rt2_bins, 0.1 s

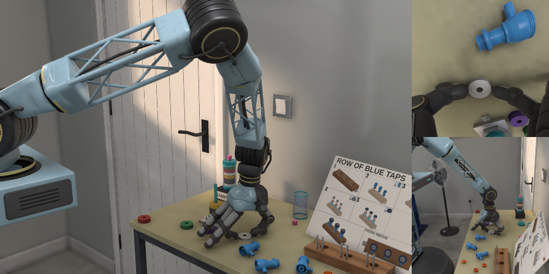R 684 -93 736, 1 13 -99, -94 34 4, 39, tips 0 -32 158, 30 122 159, 0 30 160, -30 124 158. Camera -224 -1079 1387, 60 76 -25, 78 -62 -2

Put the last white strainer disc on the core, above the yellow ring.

0 128 128 128 128 128 128 198 128 131 128 128 128 129 128 126 128 128 128 128
